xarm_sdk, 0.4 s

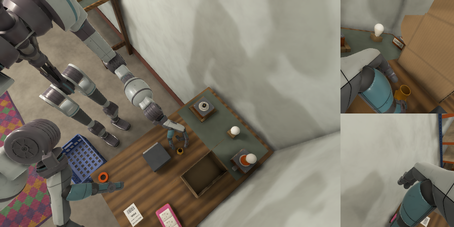R 661 -308 539, 76 19 -62, 7 -98 -21, 119, tips 21 -14 152, 30 130 154, 6 130 155. L 721 42 34, 53 -63 -57, -76 -65 0, 31, tips 21 -23 153, 22 -93 155, 9 -54 93. Base. Camera 779 -163 1083, -18 31 -93, 87 50 0
right.set_servo_cartesian([661.2, -307.5, 538.6, -161.2, -49.4, -10.1])
right.set_gripper_position(850)
right.move_thumb(21.3, -13.6, 151.9)
right.move_index(29.9, 129.6, 153.6)
right.move_middle(5.8, 130.2, 154.5)
left.set_servo_cartesian([720.9, 42.1, 33.6, 179.5, -55.2, -49.2])
left.set_gripper_position(219)
left.move_thumb(21.4, -22.7, 153.1)
left.move_index(21.5, -93.2, 154.6)
left.move_middle(8.8, -54.4, 92.9)
base.move(0.0, 0.0, 0.0)

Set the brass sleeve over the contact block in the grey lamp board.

right.set_servo_cartesian([661.3, -307.5, 538.9, -161.2, -49.5, -10.1])
right.move_thumb(21.2, -13.5, 151.9)
left.set_servo_cartesian([731.6, 29.0, 23.6, 179.5, -55.2, -48.7])
left.set_gripper_position(158)
left.move_thumb(21.2, -28.7, 153.2)
left.move_index(21.8, -85.5, 154.6)
left.move_middle(8.8, -54.5, 92.2)
base.move(0.1, -0.1, 0.0)
